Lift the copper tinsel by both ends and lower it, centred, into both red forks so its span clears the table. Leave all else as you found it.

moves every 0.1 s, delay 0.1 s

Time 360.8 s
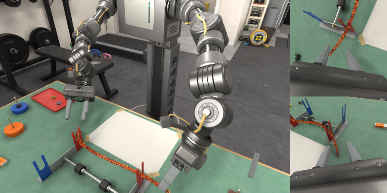C534 R437613380497551414401487496046e420577501 L514613318450582472534548581046e555545403

R500477527 L514466510499500504500
R500479526 L514469509499500503500
R501482522 L512474507499501502500
R500488515 L509482505499501502500
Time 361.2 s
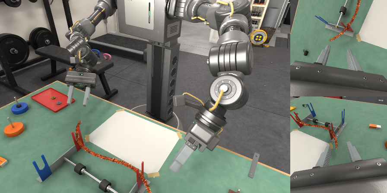C534 R437604390497551414401487496046e408579508 L520600322447579470531551580046e571535405

R500493509 L505490503
L503496501
hold
R500502500
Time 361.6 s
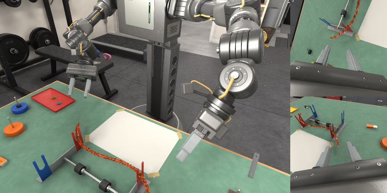C534 R438600395497551414401487496046e405579510 L522594323445578469531553579046e577532407

hold
hold
hold
L499501501
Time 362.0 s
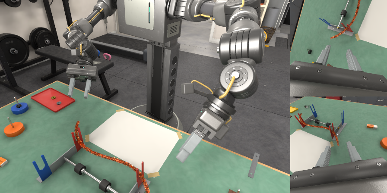C534 R438600395497551414401487496046e405579510 L523594323445578470531553579046e577532407

hold
hold
hold
hold
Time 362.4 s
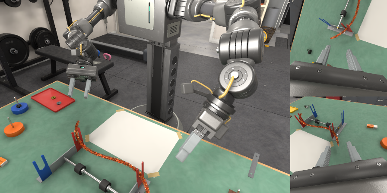C534 R438600395497551414401487496046e405579510 L522594323445578470531553579046e577532407

hold
hold
hold
hold
